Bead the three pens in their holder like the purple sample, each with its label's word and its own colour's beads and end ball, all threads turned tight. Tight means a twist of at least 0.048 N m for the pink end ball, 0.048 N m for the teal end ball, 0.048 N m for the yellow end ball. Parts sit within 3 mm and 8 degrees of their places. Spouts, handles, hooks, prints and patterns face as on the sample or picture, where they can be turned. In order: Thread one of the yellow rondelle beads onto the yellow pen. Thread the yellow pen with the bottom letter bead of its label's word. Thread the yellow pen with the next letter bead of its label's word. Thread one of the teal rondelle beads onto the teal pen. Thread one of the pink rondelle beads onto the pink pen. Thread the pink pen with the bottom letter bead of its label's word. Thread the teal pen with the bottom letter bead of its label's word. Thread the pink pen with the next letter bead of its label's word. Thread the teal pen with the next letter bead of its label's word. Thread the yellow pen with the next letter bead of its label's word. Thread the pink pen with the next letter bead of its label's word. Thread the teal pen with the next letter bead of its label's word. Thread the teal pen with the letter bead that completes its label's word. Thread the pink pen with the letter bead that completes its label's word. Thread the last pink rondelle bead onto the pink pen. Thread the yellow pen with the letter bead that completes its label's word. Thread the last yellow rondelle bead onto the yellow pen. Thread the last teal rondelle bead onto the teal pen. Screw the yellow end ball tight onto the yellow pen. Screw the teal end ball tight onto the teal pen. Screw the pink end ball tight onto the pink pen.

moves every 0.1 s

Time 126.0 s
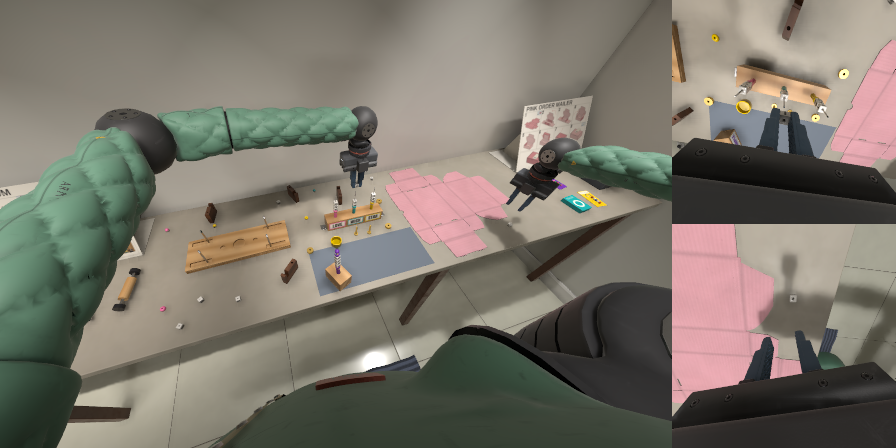C550 R667649395501600501557500418032e690555275 L519629403500600500595500530013e407556344 E483549

R527536499499512501500
R516540499500511500500e494504523
R507533499501508500500e494507521
R502521499501505500500
R500510498500503500500
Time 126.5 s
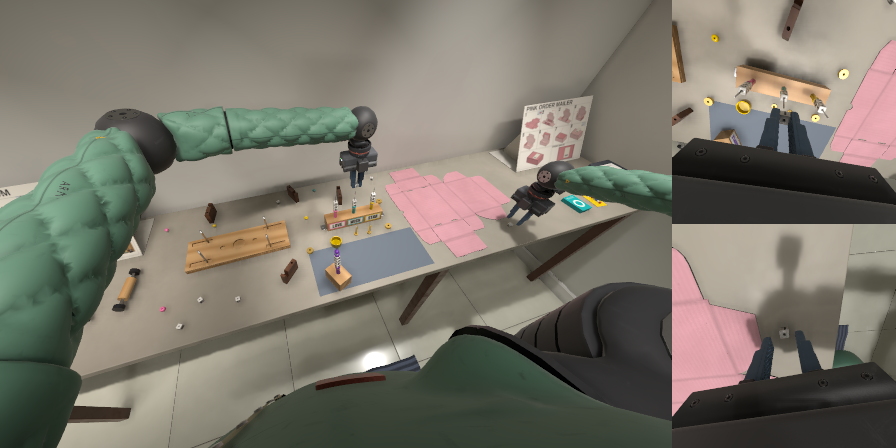C550 R676668395500600500542500409032e688556280 L519629403500600500595500530013e407556344 E483549

hold
hold
hold
hold
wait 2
R498497500 L498498499
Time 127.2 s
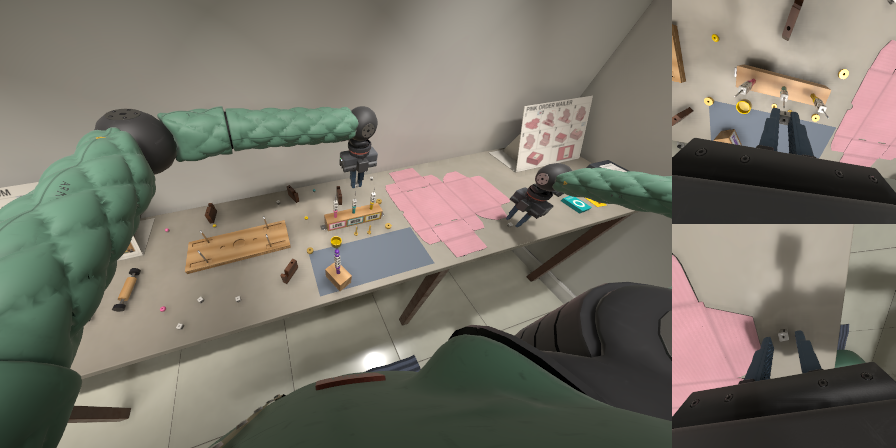C550 R676669395500600500541500409032e688556281 L519629403500600500595500530013e407556344 E483549

hold
hold
hold
hold
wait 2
L500500499
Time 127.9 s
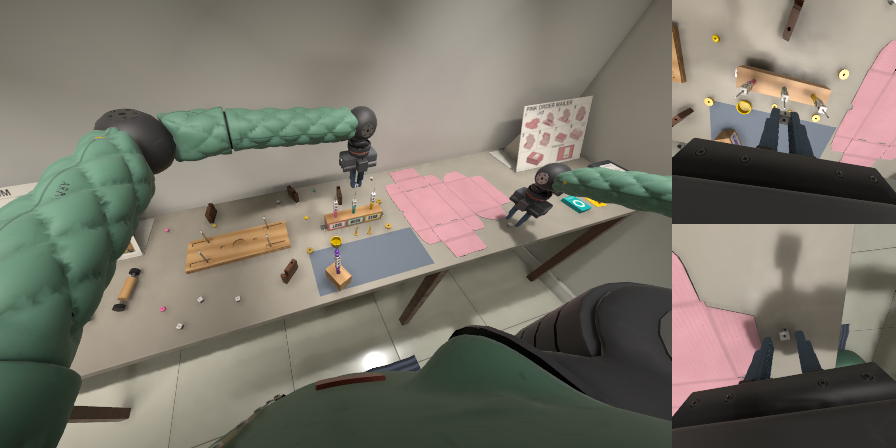C550 R676669395500600500541500409032e688556281 L519629403500600500595500530013e407556344 E483549

L500502499500501500500
L500504499
L499504499
L499504499500501499500
L500504498
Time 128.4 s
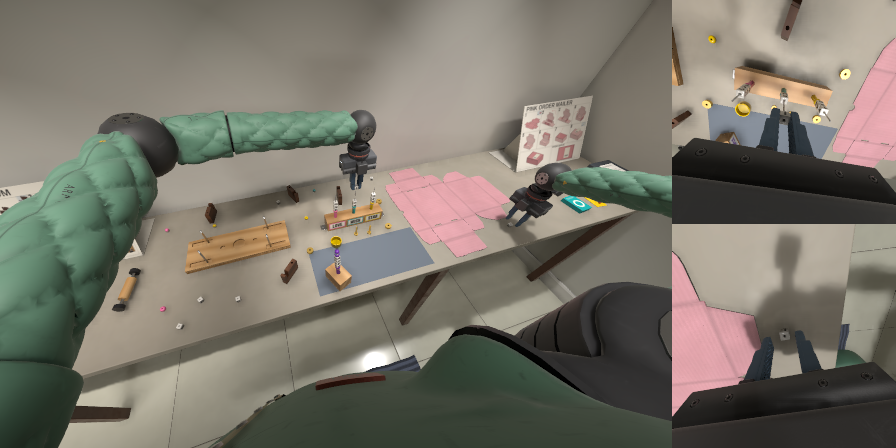C550 R676669395500600500541500409032e688556281 L519632403500600500596500529013e407557344 E483549

L500504498
L500504499
L499504499
L499504499
L499504499
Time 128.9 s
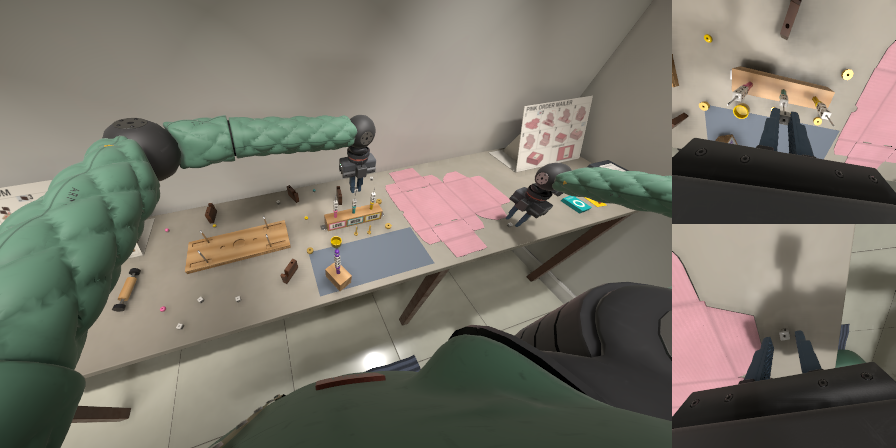C550 R676669395500600500541500409032e688556281 L519635403500600500596500529013e407560344 E483549

L500503498e509503502
L500502498
hold
hold
hold
R500504498500502499500 L499504499
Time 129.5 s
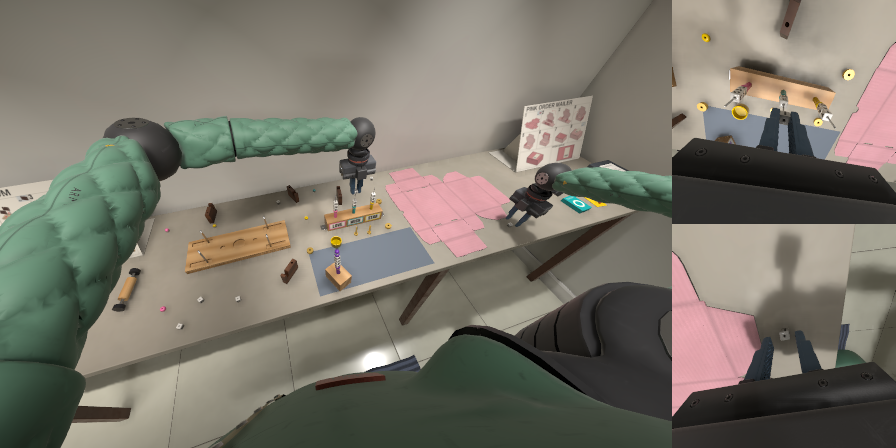C550 R676669395500600500540500409032e688556281 L519637403500600500596500529013e408560344 E483549

R500510498501503499500 L499510499
R500512498501502500500 L499515498
R500510498500501500500 L499517498
R499504498 L499513499
L499508499
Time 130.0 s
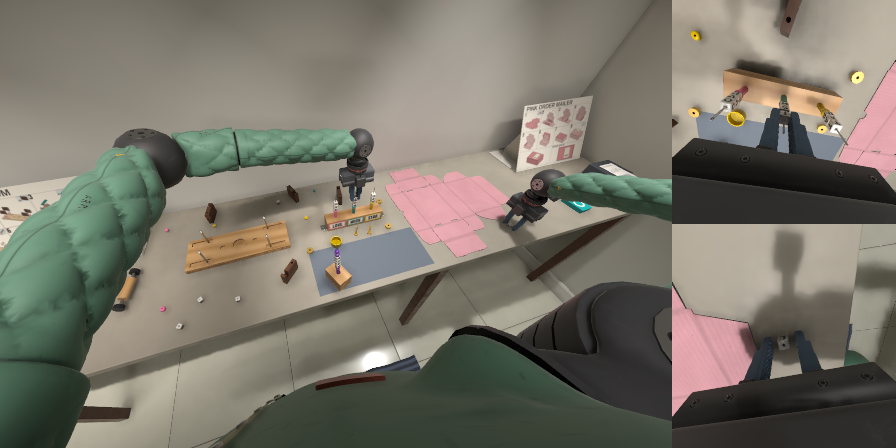C550 R676675394500600500538500407032e688556284 L519645403500600500596500529013e408565344 E483549

hold
hold
R499498499500500500478 L499498499500500500518
hold
L500499499
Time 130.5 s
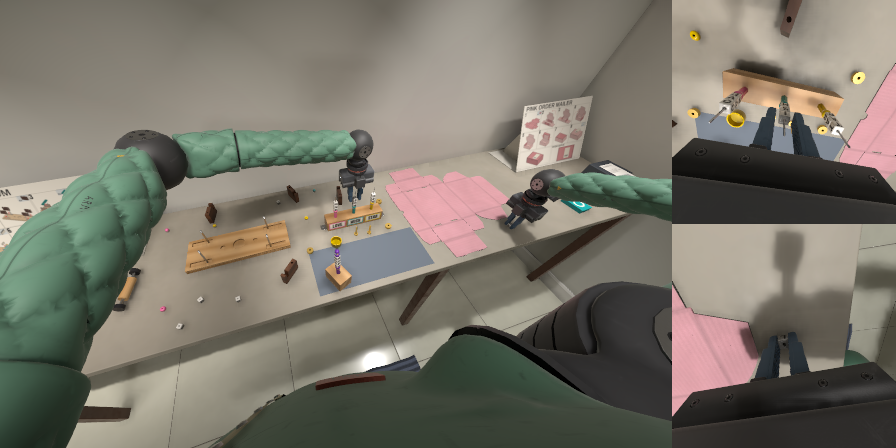C550 R676675395500600500538500407014e688556284 L519646403500600500596500529031e408565344 E483549

hold
L500497498
R500498499500500500495 L499488498
R500497499 L499476499e505488502
R499488498500499500500 L499462499e506481503
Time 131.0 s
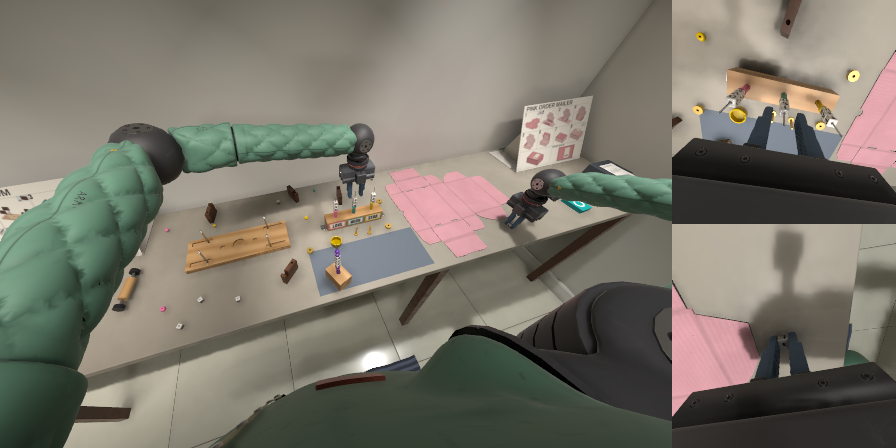C550 R676674395500600500538499408013e688556284 L519639403500600500596500529031e408562344 E483549

R499476498501497500500 L496453496e500478501
R499462498501493500500 L483462485500502500500e486482497
R498452498500490500500 L469475475500503500500
R489448500499488500500 L460491469500504500500
R478451502499486500500 L457502466500504500500
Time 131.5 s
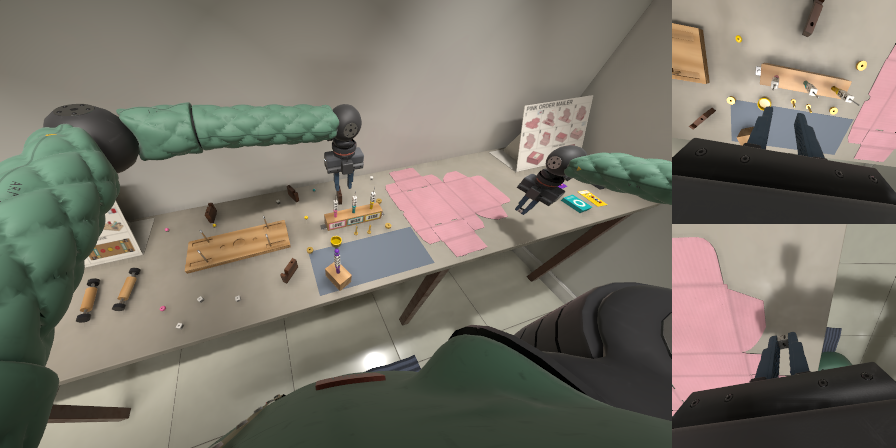C550 R673651395500600500553500415013e690555275 L505625393500600501597500524031e393552340 E483549

R464466503500485500500 L456508465500504500500e461503484
R452480504500484500500 L456509465499505501500e462503482
R448487505499484500500e494502524 L458507466499505500500e463505479
R447489505500484500500e494502526 L458508465500504500500e462505479
R446489504500483501500e493500528 L457508464500504500500e462504476
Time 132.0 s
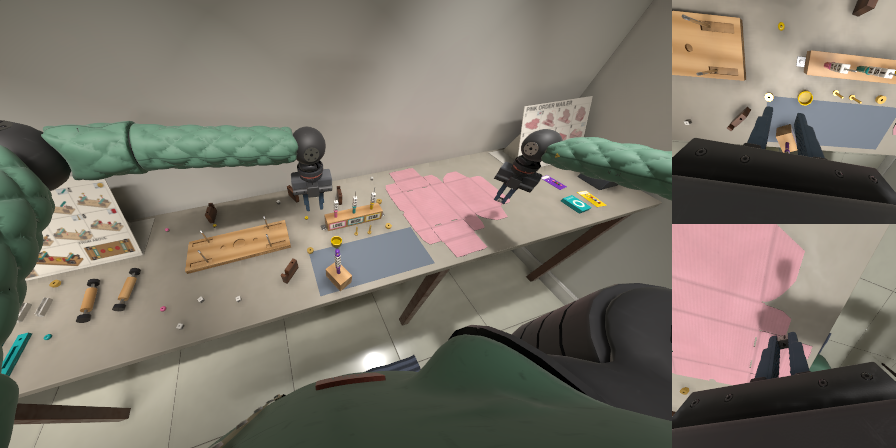C550 R647642398501600500576500435013e689555280 L482630374500600501599500516031e369553327 E483549

R445488503500483501500e492499530 L456506464499505500500e462503474
R444488504500483500500 L455506464499505500500e462503471
R446488505500483500500 L456507465500504501500
R445488505500483500500 L457507464500504501500
R447490504500483500500 L458507466499504500500
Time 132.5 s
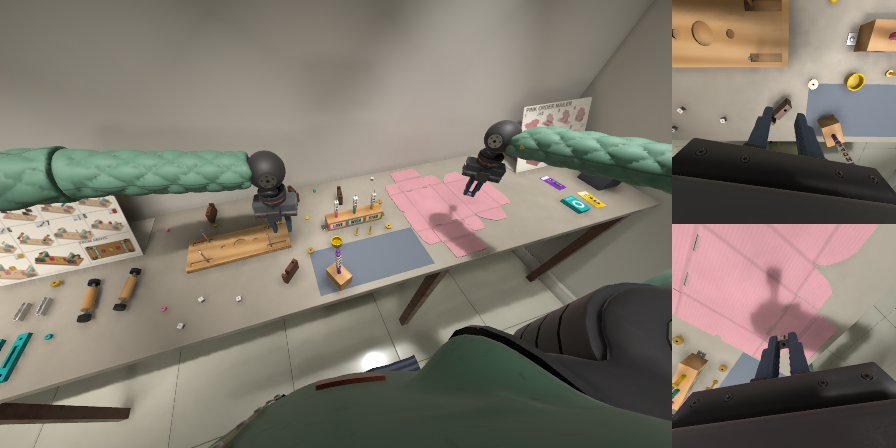C550 R618637401501600500593500463013e686555294 L459635355500600501600500507031e347554310 E483549

R446489504500481500500 L457507465499504500500e466502463
R447488504500481500500 L457507465500504500500e468500461
R447488504500481501500 L457507465500504500500e468500458
R449489504499482501500 L457507465500504500500
R449489504500482500500e478496542 L457506465500503500500
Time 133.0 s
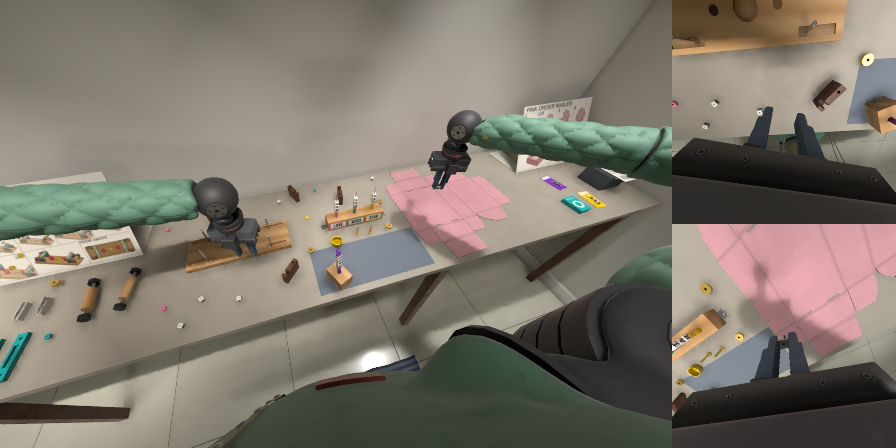C550 R590631404500600500600500498013e678554313 L436639337500600501600500499031e327554285 E483549

R449489504500482500500e477495541 L457507465499503500500
R451489505500482500500e475496540 L457507465500504501500
R456491504500484500500e475497535 L458507466500504501500
R465491503500487500500 L457507465500503500500
R476494501500491500500 L457507465500503500500
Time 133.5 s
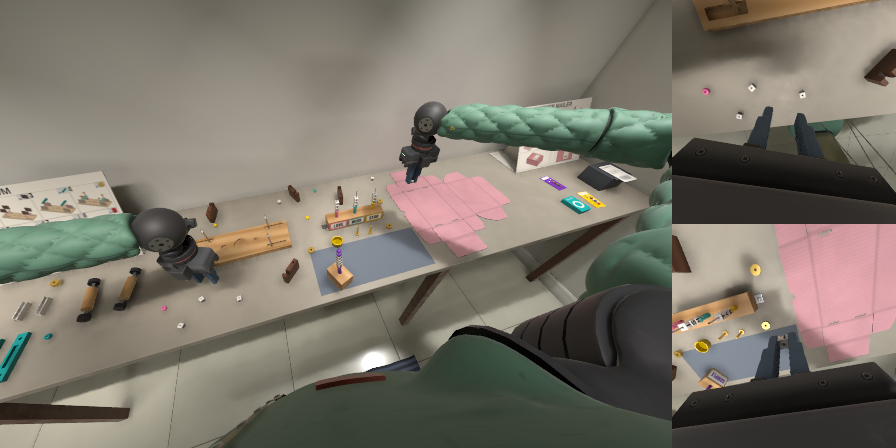C550 R567627407501600500596499528013e668552330 L413643318500600501600500493031e313556252 E483549

R488496499500495501500 L457508465500504500500
R496498499 L458511465499504500500e489501439
L462519469500504501500e493501448
L466528473500504501500
L475538480500504500500
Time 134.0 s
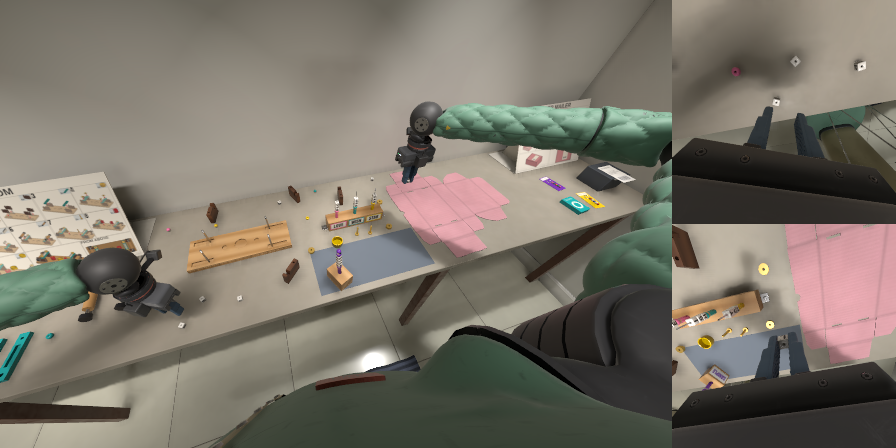C550 R565627408500600500595500530013e666552333 L392655302500600500599500485031e308558220 E483549

L485542488500503500500
L493535495500502501500
L498524498500502500500
L500512499500501500500
hold
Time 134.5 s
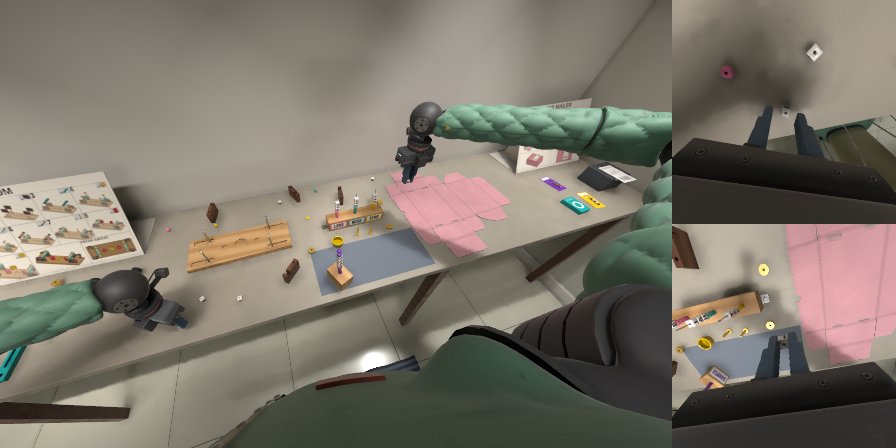C550 R565627407500600500595500530013e666552333 L389670300500600500598500482031e308563218 E483549

hold
hold
hold
hold
R501499499 L501499500
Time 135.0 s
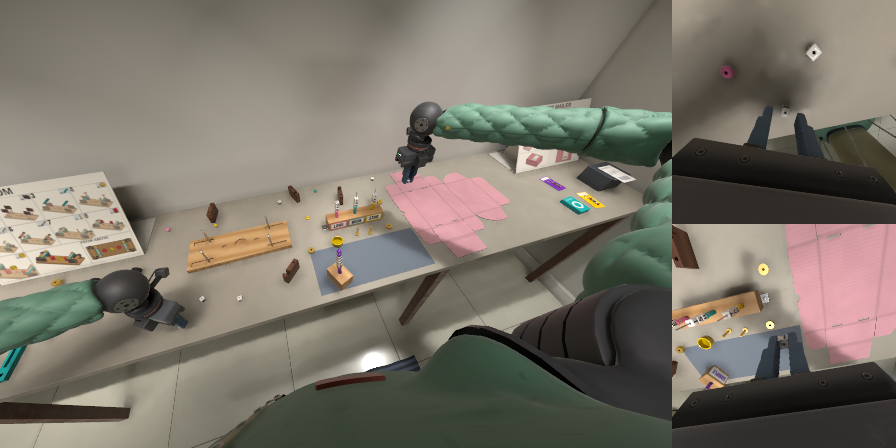C550 R565627408500600500595500530013e666552333 L389670300500600500598500482031e308563218 E483549

hold
L501499499
hold
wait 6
L500499498
hold
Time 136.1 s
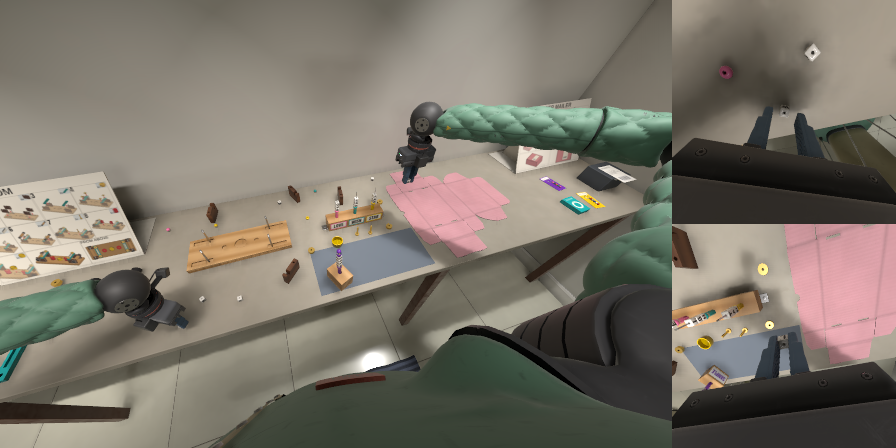C550 R566627407500600500595500530013e666552333 L390670300500600500598500482031e308563218 E483549

hold
hold
L501505499
L501511498500501500500
L500513498e501503512
L500511499
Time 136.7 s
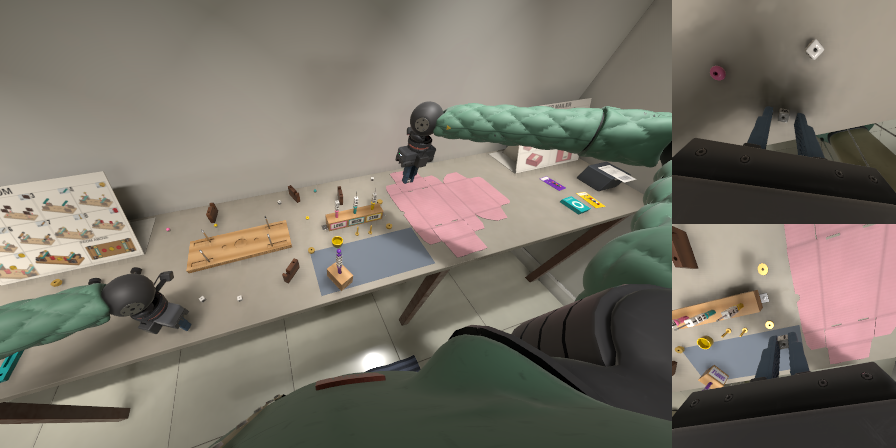C550 R566627407500600500595500530013e666552333 L390674300500600500598500481031e308564220 E483549

L500505499
hold
hold
L500499499500500500478
hold
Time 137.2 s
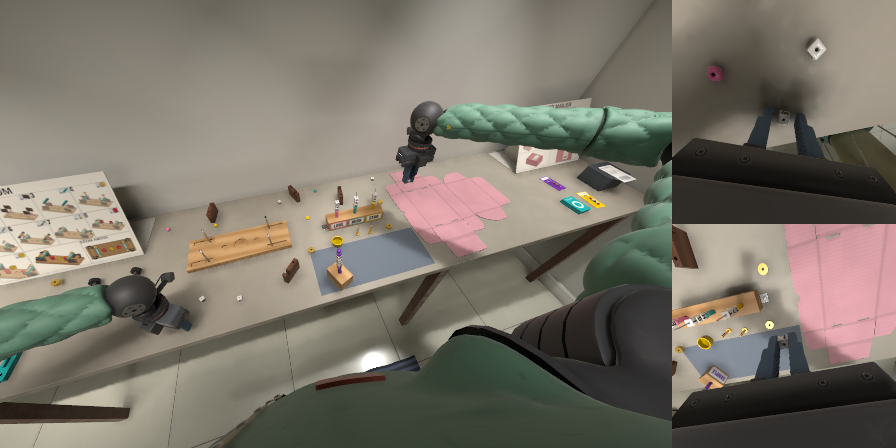C550 R566627407500600500595500530013e666552333 L390675300500600500598500481031e308564221 E483549

R500499499
hold
hold
hold
L500497499500500500495
L500489499
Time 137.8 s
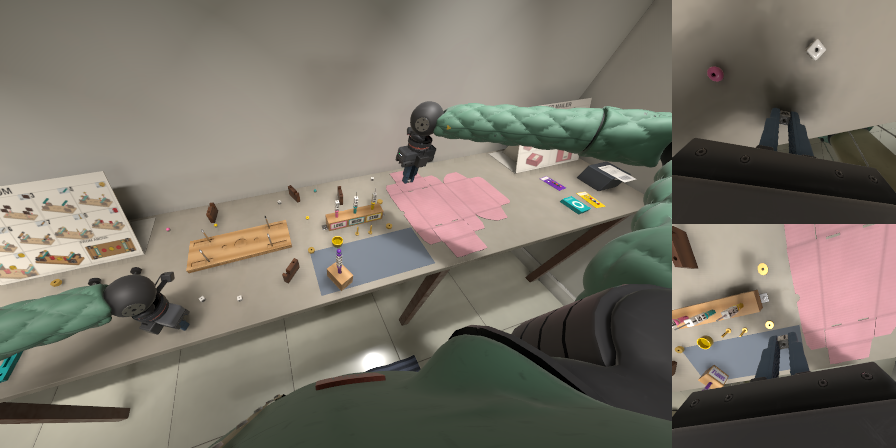C550 R566627407500600500595500530013e666552333 L390674300500600500598500481013e308564221 E483549

L500479499500499500500
L500466499500498500500
L501455500500497500500
L506450504500497500500e499485499
L513454510500496500500e500486515
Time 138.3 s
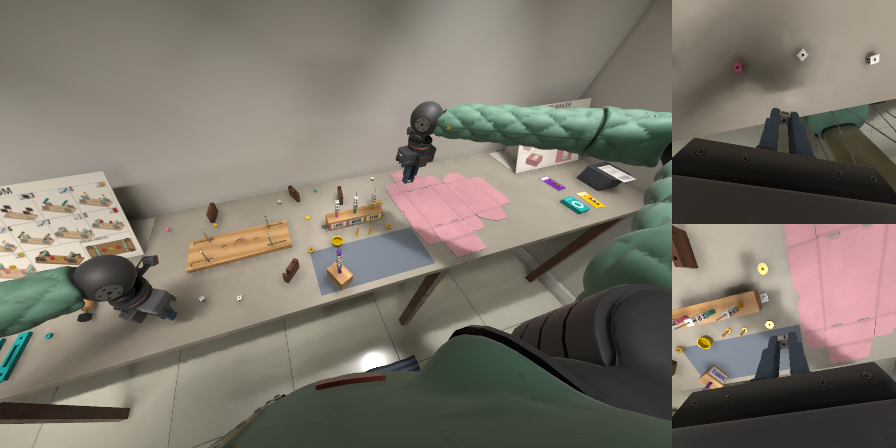C550 R566627408500600500595500530013e666552333 L392653301500600500599500485013e308559216 E483549

L525467519500496500500e501491538
L535481527500496500500
L541489532500496500500
L542492532500497500500
L542492531500497500500e516498570
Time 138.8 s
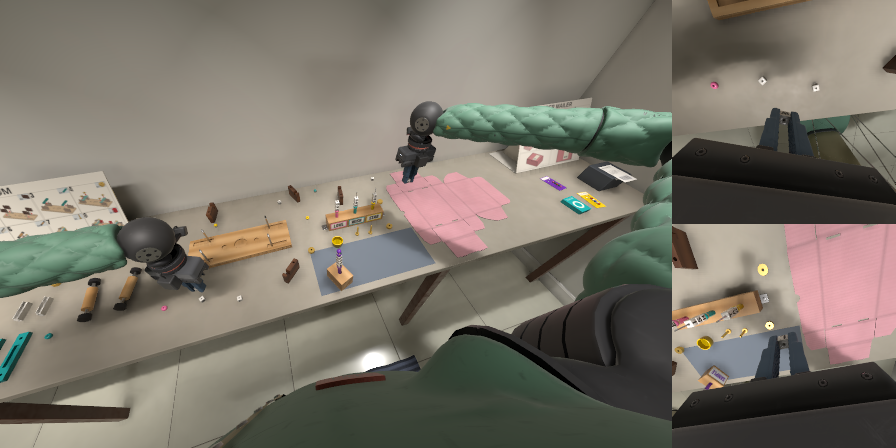C550 R566627407500600500595500530013e666552332 L412645317499600500600500493013e311557244 E483549

L540491531501496500500e520498566
L540492530501496499500e522499561
L541493531500497499500
L541493531500497500500
L541492532501496500500e530500556
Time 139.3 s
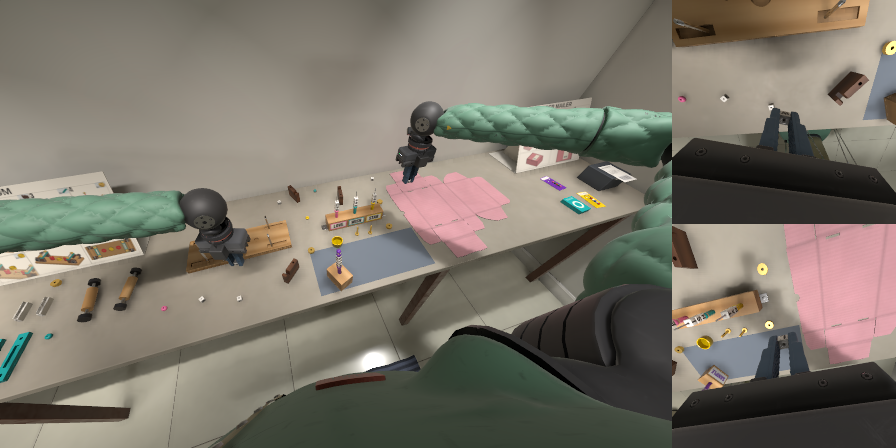C550 R566627407500600500595500530013e666552332 L434641334499600500600501499013e323556277 E483549

L541492532501496499500e530500551
L540492531500496499500e532501548
L540492530500496500500e535503547
L540492531501497500500e537501545
L541493531501497500500e538501543
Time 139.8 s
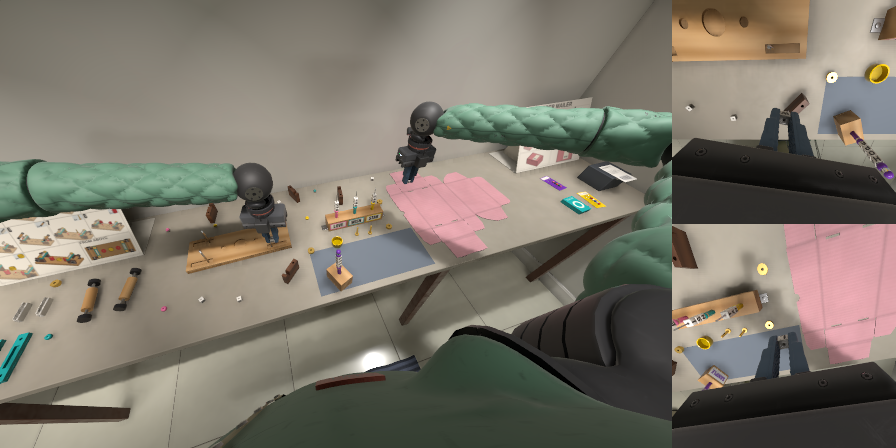C550 R565627407500600500595500530013e666552332 L457637352500600500600501507013e341555303 E483549

L541491531501496499500e538501539
L540492531500495499500
L540492531500496500500
L540493531501496500500
L540491531501495500500e542500531
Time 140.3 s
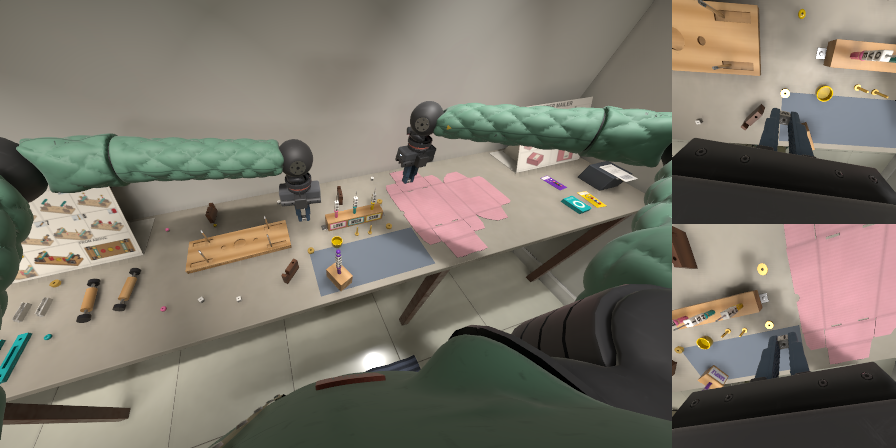C550 R565627406500600500595500530013e666552331 L479634370500600499599500515013e362555322 E483549

L540492531501496500500
L541491531501496500500
L540492530501496499500
L539492530501496499500e546504523
L540492531500495500500e548500522
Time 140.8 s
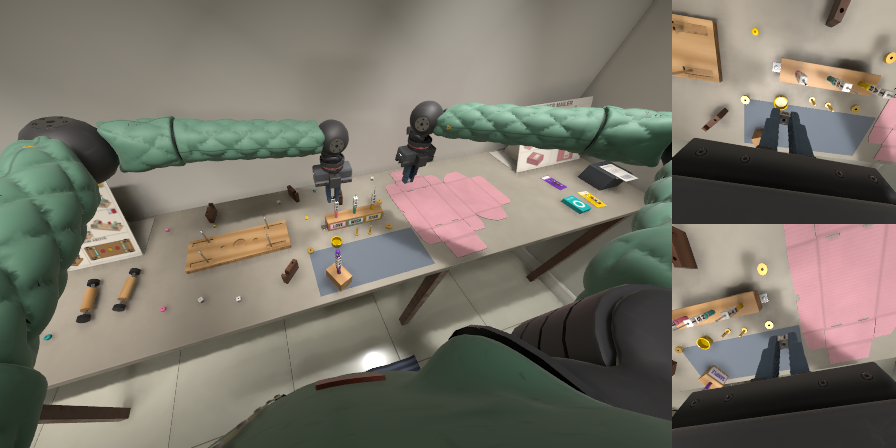C550 R565627406500600500595500530013e665552331 L501630387500600499597500523013e384556335 E483549

L540492531501495500500e551501521
L538493529501496500500e547504517
Re495497506 L535492528501496499500
L525499519
L513504510501499500500
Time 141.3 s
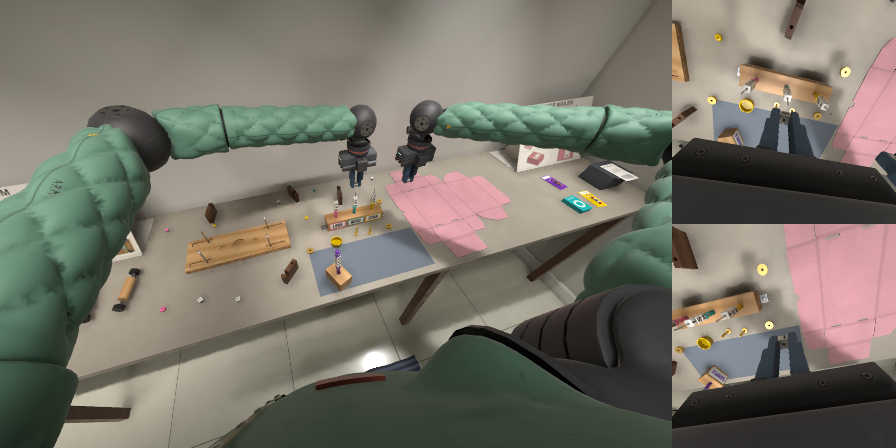C550 R564627406500600500595500530013e664551331 L519628401500600500595500530013e406554343 E483549

L504505503
hold
hold
hold
hold
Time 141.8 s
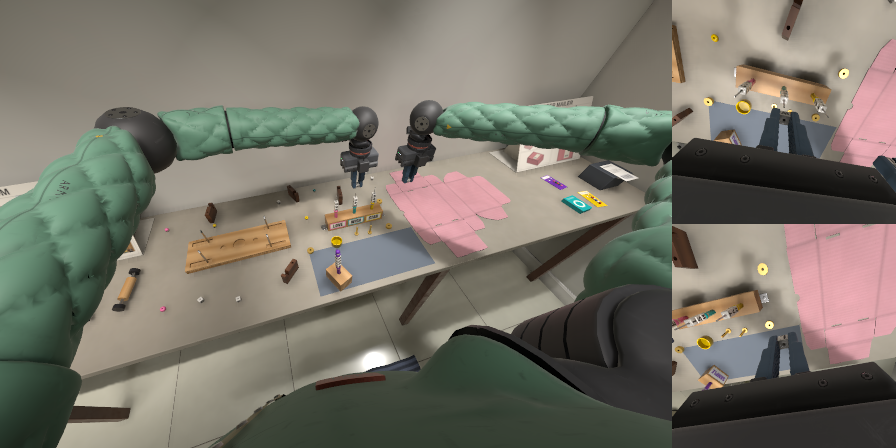C550 R564627406500600500595500530013e665551331 L520629402500600500595500530013e408555344 E483549

hold
L499498499
L498498499
hold
hold
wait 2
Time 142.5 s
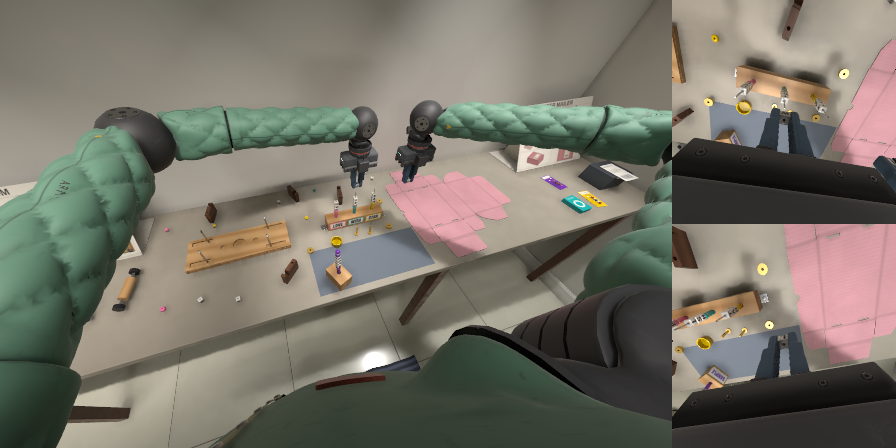C550 R564627406500600500595500530013e665551331 L520629402500600500595500530013e408555344 E483549

hold
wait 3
R498498498
hold
R499497498
hold
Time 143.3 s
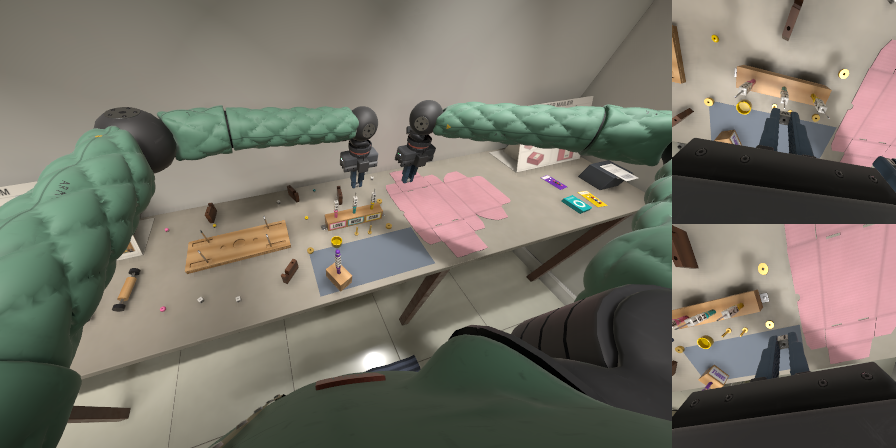C550 R564627406500600500595500530013e665551331 L520629402500600500595500530013e408555344 E483549

hold
hold
L500501499
L500503499
L499504499
L499504499500501500500
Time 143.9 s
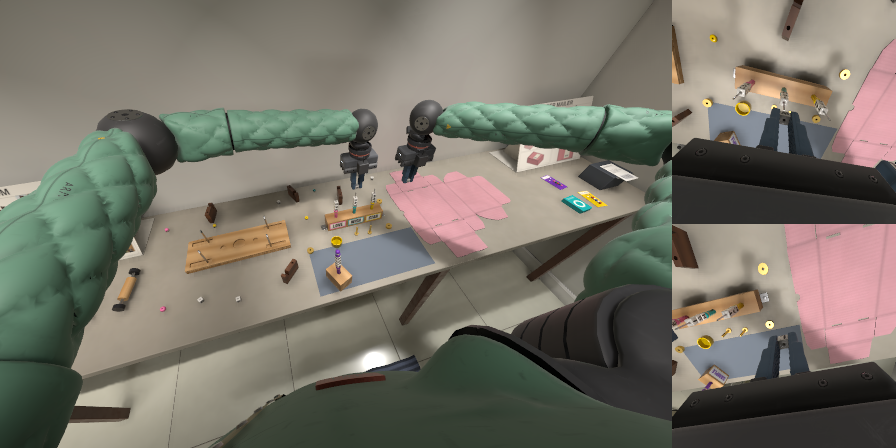C550 R564627406500600500595500530013e665551331 L520631402500600500595500530013e408556344 E483549

L499504499
L500504498
L500504498
L500504498
L500504499
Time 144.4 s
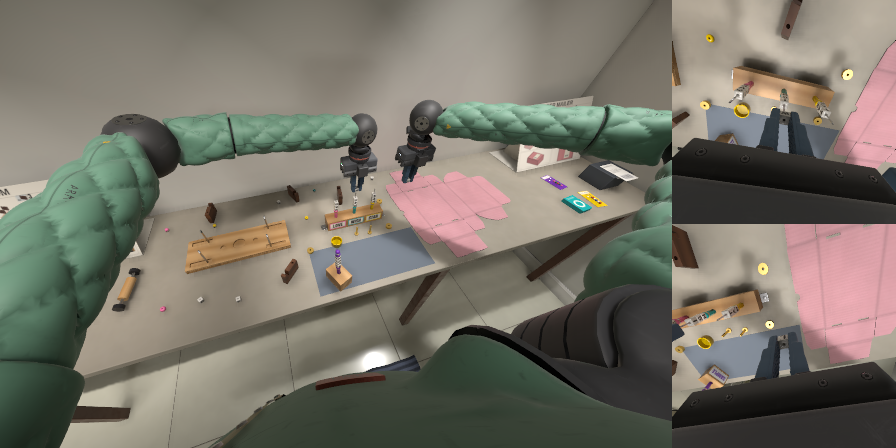C550 R564627406500600500595500530013e665551331 L520634402500600500596500529013e409558344 E483549

L500504499
L499504499
L499502498
hold
hold
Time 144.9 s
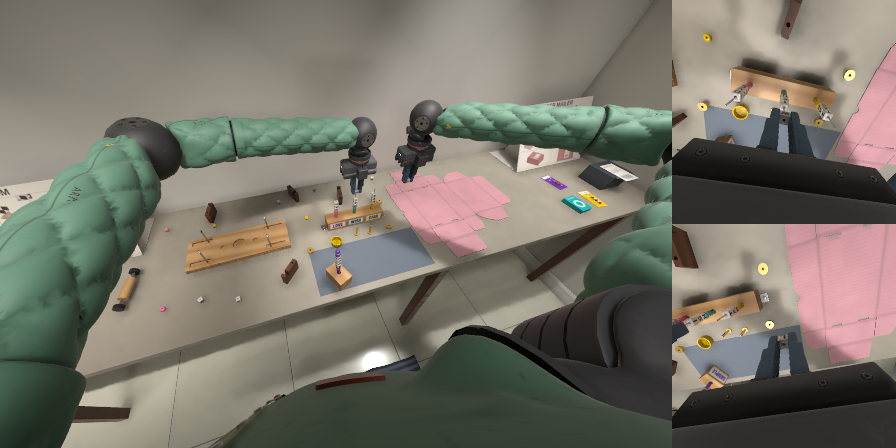C550 R564627406500600500595500530013e665551331 L520636402500600500596500529013e409559344 E483549

L499505499
L499512499
L499513499
L499509499500500500518
L499504498
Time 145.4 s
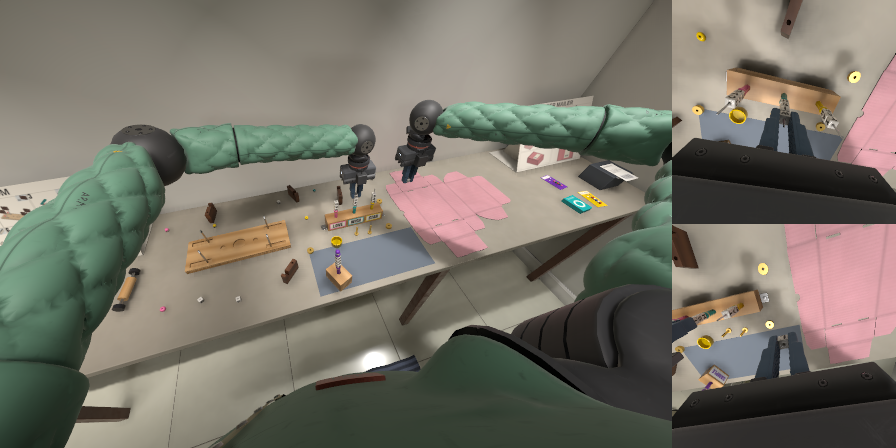C550 R564627406500600500595500530013e665551331 L520642402500600500596500529017e409563344 E483549

hold
hold
L500497499
L500488499
L499477498
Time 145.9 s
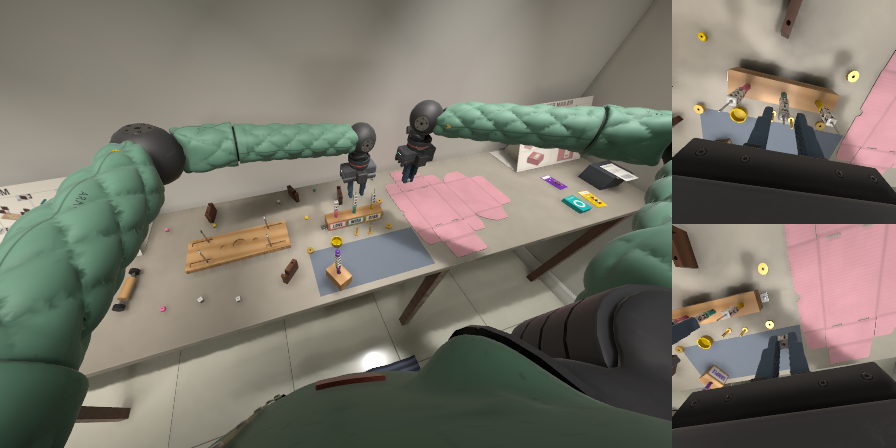C550 R564627406500600500595500530013e665551331 L520639402500600500596500529031e409562344 E483549

L497464497e501485501
R498498498 L492458494e494480499
R490498497 L477468486e478485494
R479499496501500499500 L462486476e464494489
R465498494 L455498473500500499500e458501485
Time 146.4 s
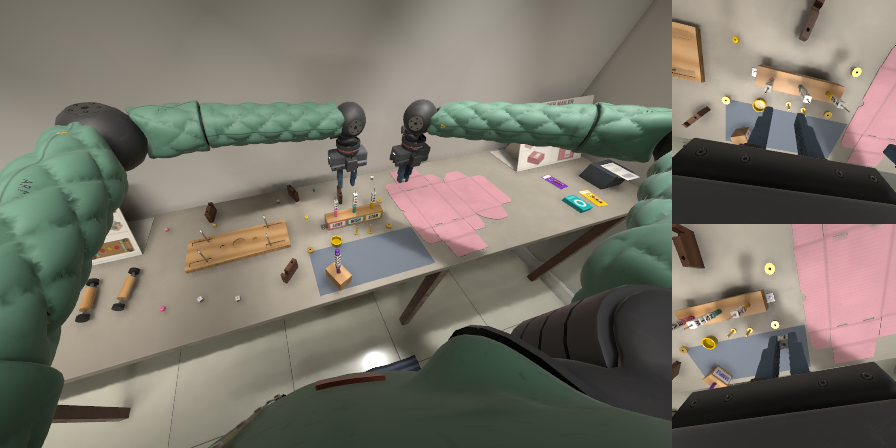C550 R558626405500600501595499530013e662551334 L508624395500600500596500529031e397552341 E483549

R455498493 L453504472e457504483
R450498492 L453507471
R450499491 L455507471
R450499491 L456506471
R448498491e461500534 L455506470e460502476
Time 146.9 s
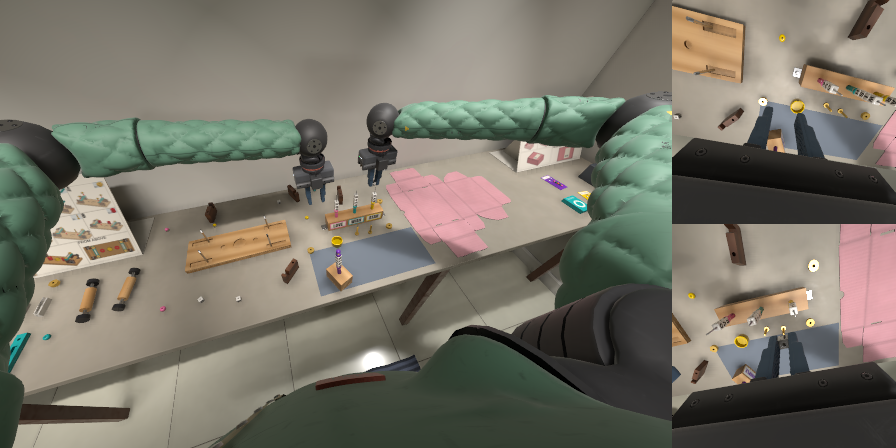C550 R531627401501600500595499530013e648551350 L483629380501600501596499529031e372554328 E483549

R448498491e459499533 L455506471
R449498491e457501531 L455506472
R450499492e458503529 L453507470
R455499493e460503525 L454506471
R468502494500500501500 L455505472
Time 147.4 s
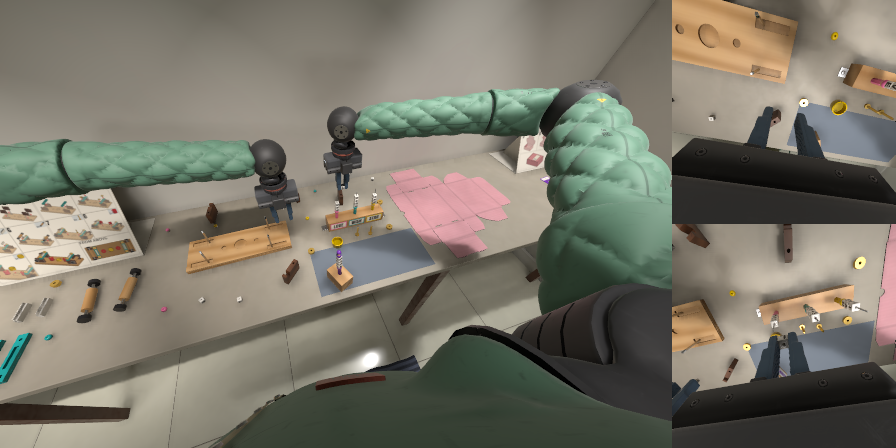C550 R506628397501600500595499530013e628550365 L459634365501600501596499529031e350554311 E483549

R482508495 L455508470
R493505498 L456505471
L455505471
L455506472e471503459
L454507472e472501457
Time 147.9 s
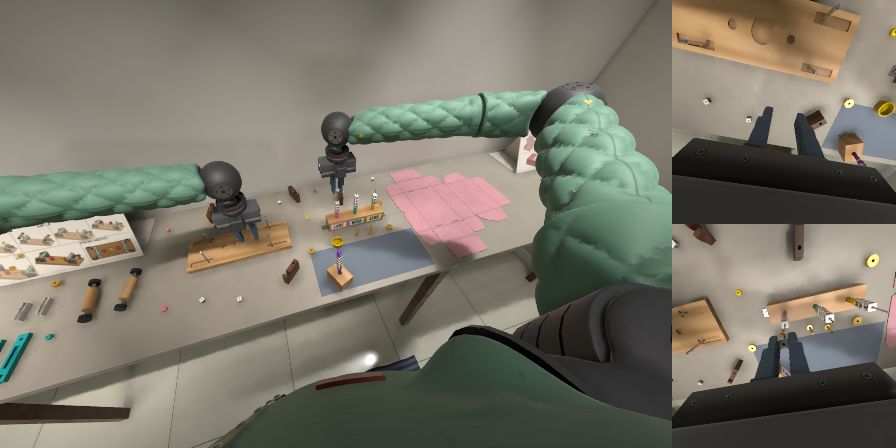C550 R503630397500600500595500530013e624552368 L435638350501600500596499529031e330557288 E483549

L454507472e473500455
L453507471
L455505472
L455506471
L455506471e482502449
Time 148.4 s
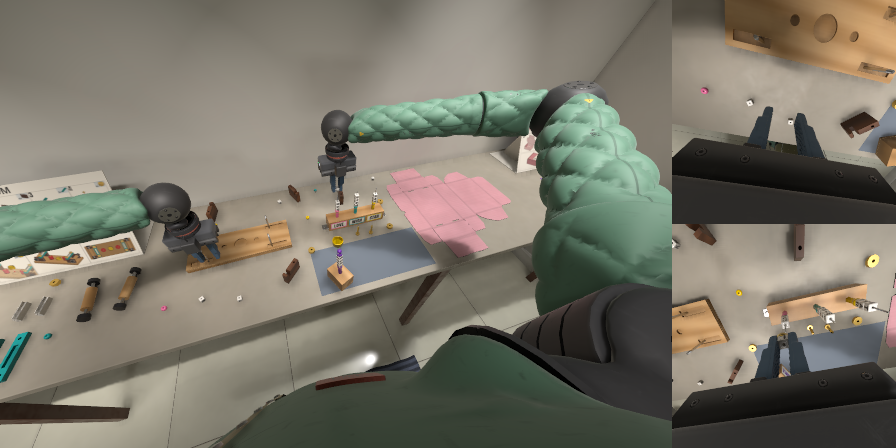C550 R503629397500600500595500530013e625552368 L409641335501600500596499529031e316556259 E483549

L456506473e485499451
L455507472e487500449
L456507472e491502451
L456507472
L456511472
